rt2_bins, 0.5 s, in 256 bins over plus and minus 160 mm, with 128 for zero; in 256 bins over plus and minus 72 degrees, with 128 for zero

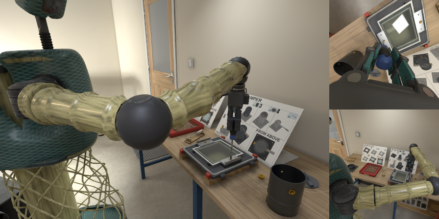R 829 -199 237, 0 0 -100, 37 93 0, 31. Base. Camera 518 -896 568, 3 94 -33, 100 -6 -6

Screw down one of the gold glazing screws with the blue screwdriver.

0 128 128 125 128 128 72 205 128 128 128
